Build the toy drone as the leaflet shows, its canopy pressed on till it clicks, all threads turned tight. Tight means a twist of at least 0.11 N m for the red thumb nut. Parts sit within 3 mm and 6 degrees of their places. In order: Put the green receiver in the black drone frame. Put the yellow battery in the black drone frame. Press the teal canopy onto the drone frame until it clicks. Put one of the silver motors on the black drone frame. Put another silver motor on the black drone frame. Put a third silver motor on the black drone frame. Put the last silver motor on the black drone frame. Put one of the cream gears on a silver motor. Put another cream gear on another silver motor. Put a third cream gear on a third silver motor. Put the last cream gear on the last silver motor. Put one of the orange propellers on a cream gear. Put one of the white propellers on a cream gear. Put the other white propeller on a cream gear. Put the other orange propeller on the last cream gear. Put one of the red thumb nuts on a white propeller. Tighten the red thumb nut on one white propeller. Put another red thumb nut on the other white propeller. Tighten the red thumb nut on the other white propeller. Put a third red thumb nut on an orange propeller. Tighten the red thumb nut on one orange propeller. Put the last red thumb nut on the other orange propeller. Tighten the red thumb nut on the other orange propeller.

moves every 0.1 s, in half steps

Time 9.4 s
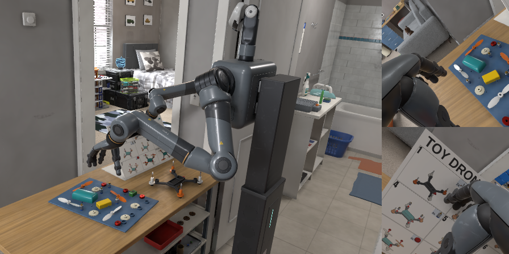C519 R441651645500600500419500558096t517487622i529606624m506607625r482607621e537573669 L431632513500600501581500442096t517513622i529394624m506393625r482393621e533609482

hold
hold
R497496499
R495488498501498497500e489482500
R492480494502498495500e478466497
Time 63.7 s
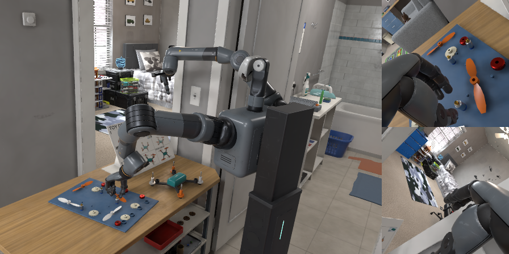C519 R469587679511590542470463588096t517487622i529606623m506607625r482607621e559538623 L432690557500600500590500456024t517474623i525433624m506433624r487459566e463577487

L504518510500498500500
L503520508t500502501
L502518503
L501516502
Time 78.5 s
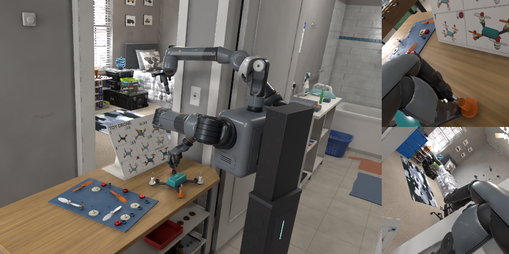C519 R469587679511590542470463588096t517487622i529606623m506607625r482607621e559538623 L491690640500600500587500549003t517465623i524448624m506442624r486458557e476604583

L498510494
L498510494
L499508498
L500508500
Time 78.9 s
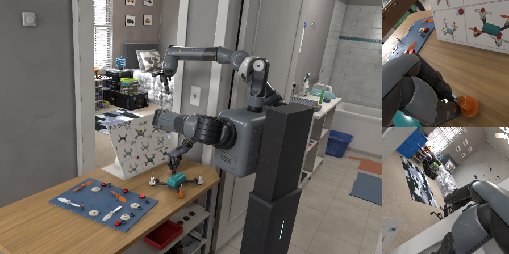C519 R469587679511590542470463588096t517487622i529606623m506607625r482607621e559538623 L491692639500600500587500549003t517465623i524448624m506442624r486458557e475605582

L501508502
L501508502t499492498m500507497
L501508502
L500508500
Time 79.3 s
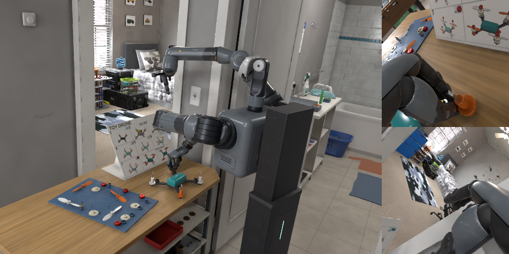C519 R469587679511590542470463588096t517487622i529606623m506607625r482607621e559538623 L491693639500600500587500549003t517465623i524448624m506442624r486458557e476606583

hold
hold
Lt501490497i500502499m500505498
hold
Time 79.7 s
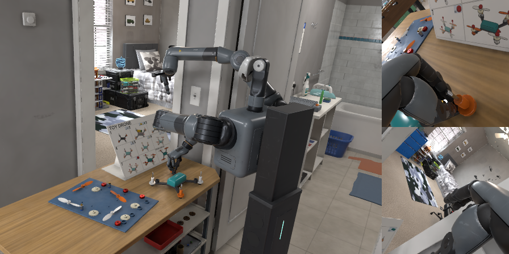C519 R469587679511590542470463588096t517487622i529606623m506607625r482607621e559538623 L491694639500600500587500549003t517466623i524449624m506443624r486458557e476606583

Lt500493498i500501500m500504499
Lt500498500m500501500
Lt500501500i500499500m500499500
Lt500501500
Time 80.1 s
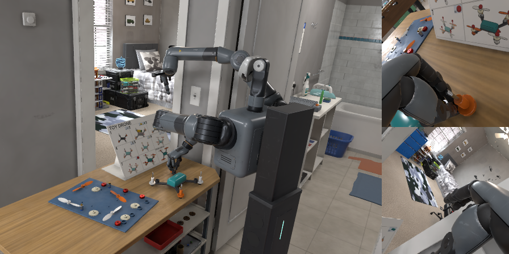C519 R469587679511590542470463588096t517487622i529606623m506607625r482607621e559538623 L491694639500600500587500549005t517467624i524448624m506442624r486458557e476606583

L500502500t500502500i500497500m500498500
L500500500i500497500m500497500
L500492500t500505500i501491501m500493501r500501501
L499476498t500508500i502484501m500488501r500501505
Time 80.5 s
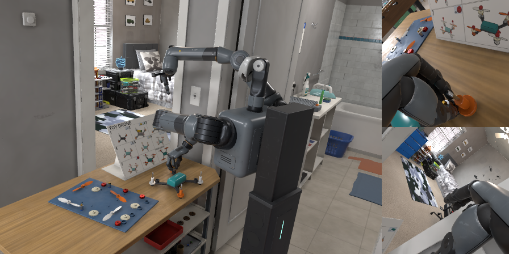C519 R469587679511590542470463588096t517487622i529606623m506607625r482607621e559538623 L491693639500600500587500549011t517470624i524445624m506439624r487458557e476606583

L497462492t500505500i501487501m500493501r500502506
L484460467499494498500m500497500r500502506
L471464438499486498500i500498500r500501505
L456470415500478500500
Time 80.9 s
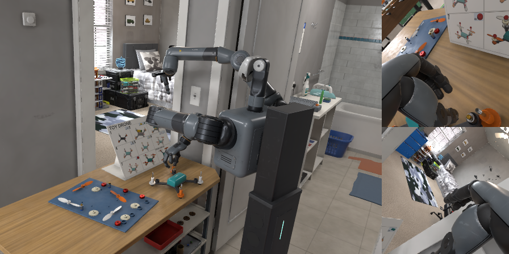C519 R469587679511590542470463588096t517487622i529606623m506607625r482607621e559538623 L486684630500600500584500554026t517475624i525432625m506432625r487460565e469600577

L444476400500474500500r500499502
L438482397499470498500e442460423
L432486399499466498500r500500501e453460421
L424488406497462499500
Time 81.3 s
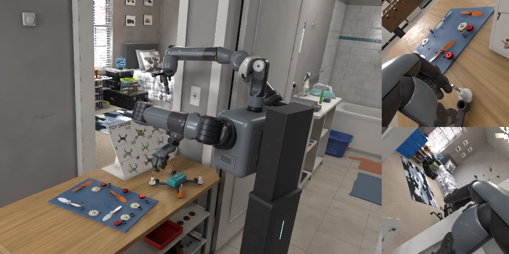C519 R469587679511590542470463588096t517487622i529606623m506607625r482607621e559538623 L472680607500600501569499573026t517475624i525432625m506432624r487460566e456593560

L414492412497460499500
L402496427500460500500
L393498442500460500500
L386500461498460501500
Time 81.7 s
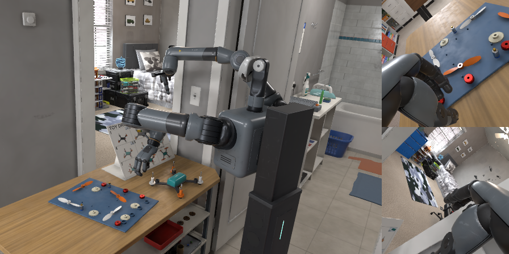C519 R469587679511590542470463588096t517487622i529606623m506607625r482607621e559538623 L450679593500600501543500590026t517475624i525432625m506432624r487460567e450590542

L382504475499460498500
L382510489500464500500
L386514499501468502500
L401522503501474502500
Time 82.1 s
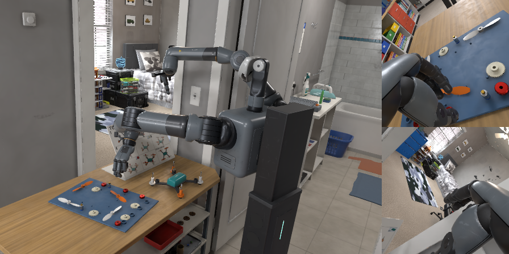C519 R469587679511590542470463588096t517487622i529606623m506607625r482607621e559538623 L425682591501600500517500598026t517475624i525432625m506432624r487460567e450594541

L421530505500480500500
L451536505499490503500
L479534504
L495520503
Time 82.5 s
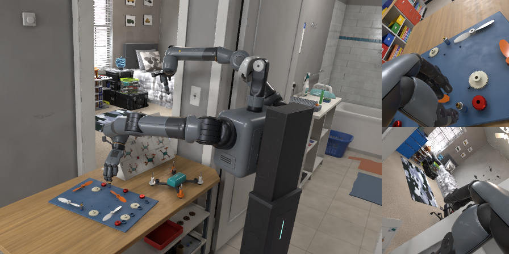C519 R469587679511590542470463588096t517487622i529606623m506607625r482607621e559538623 L415689591500600500510500599026t517475624i525432625m506432624r487460567e452601547

L501506502
hold
L500500500500500500500
hold
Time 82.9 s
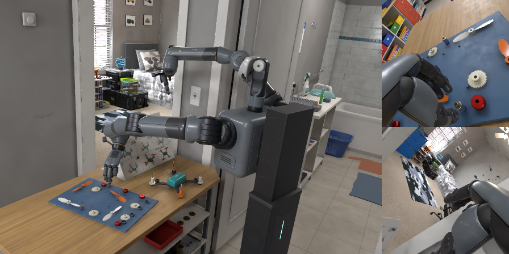C519 R469587679511590542470463588096t517487622i529606623m506607625r482607621e559538623 L415690592500600500511500599026t517475624i525432625m506432624r487460567e452601548

hold
L500510500
L497518499
L494522499
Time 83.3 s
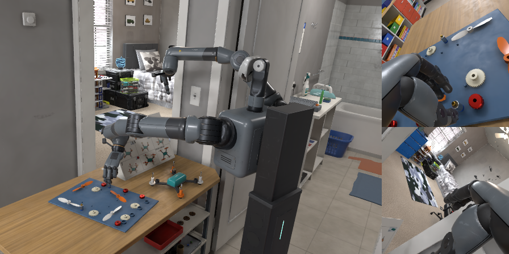C519 R469587679511590542470463588096t517487622i529606623m506607625r482607621e559538623 L415692592500600500511500599026t517475624i525432625m506432624r487460567e452603548

L496522500
L498520501
L500518500
L500514500
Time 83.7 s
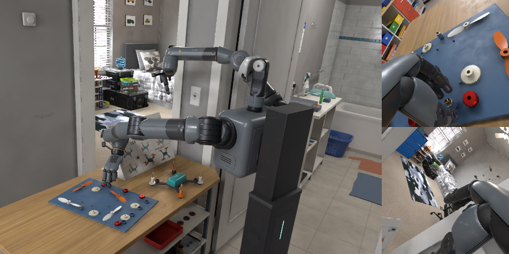C519 R469587679511590542470463588096t517487622i529606623m506607625r482607621e559538623 L414697592500600500511500599026t517475624i525432625m506432624r487460567e453606550

L500508500
L500504500
hold
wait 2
Lt500494500i500505500m500505500
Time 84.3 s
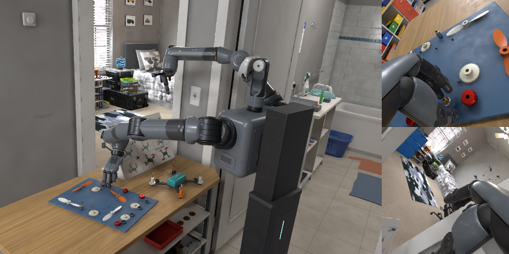C519 R469587679511590542470463588096t517487622i529606623m506607625r482607621e559538623 L414698592500600500511500599026t517475624i525432625m506432624r487460567e453607551

hold
Lt500494500i500505500m500505500
Lt500495500i499505500m500505500
Lt500495500i500505500m500505500
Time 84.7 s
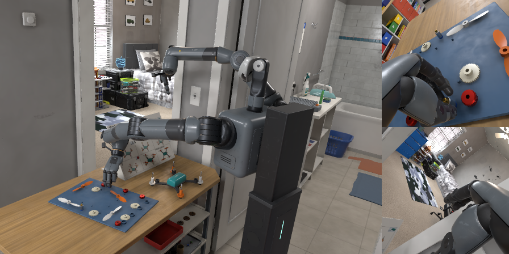C519 R469587679511590542470463588096t517487622i529606623m506607625r482607621e559538623 L414698592500600500511500599013t517468624i525438625m506438625r487460567e453607551

Lt500495500i499505500m500505500
Lt500495500i499506500m500505500
Lt500498500i500501500m500501500
Lt501494498i500502499m500501499r500500499
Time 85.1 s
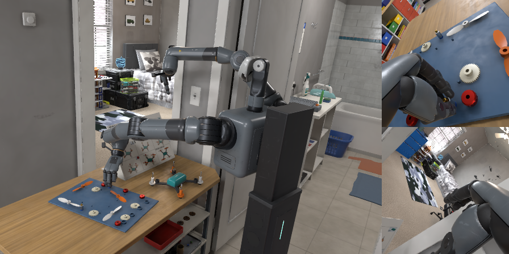C519 R469587679511590542470463588096t517487622i529606623m506607625r482607621e559538623 L414698592500600500511500599007t517466625i524442626m506442625r487460567e453606551

Lt501490496i500504498m500503498r500500497
Lt501488496i500506498m500505498
Lm500505498r500500497
L502490499i499507498m500506498r500500497
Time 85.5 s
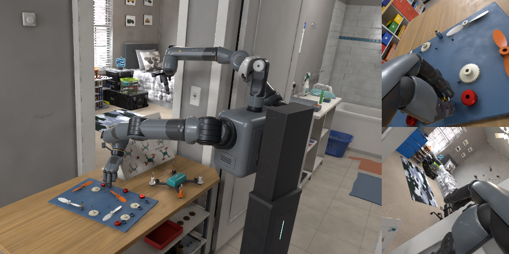C519 R469587679511590542470463588096t517487622i529606623m506607625r482607621e559538623 L414698592500600500511500599005t517463623i525441625m506442625r487460564e453607551

L504474500r500500497
L518460498r500500497
L545454496502502499500
L574456494502506499500r500499497
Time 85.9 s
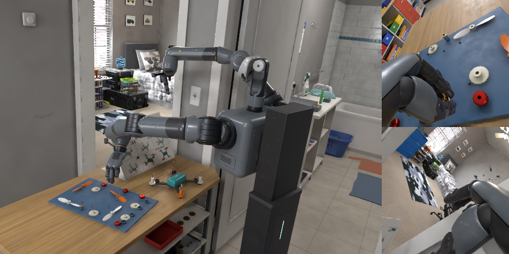C519 R469587679511590542470463588096t517487622i529606623m506607625r482607621e559538623 L419690591500600500511500599005t517464624i524442625m506442625r487460560e451600546

L602464493500508500500
L616472496498510501500
L620478500499512498500r500499499
L622484506499512498500
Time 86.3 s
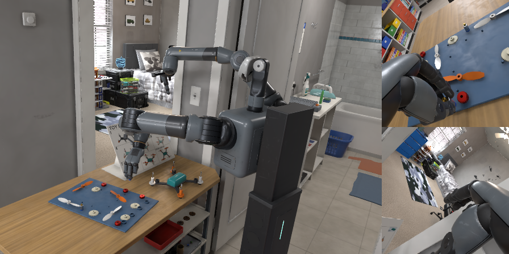C519 R469587679511590542470463588096t517487622i529606623m506607625r482607621e559538623 L443683590499600501519499598005t517464624i524442625m506442625r487459558e449594539

L623488512499512498500e503494524
L624490521499512498500r500499499e508500542
L622494529499512498500
L621496538499512498500
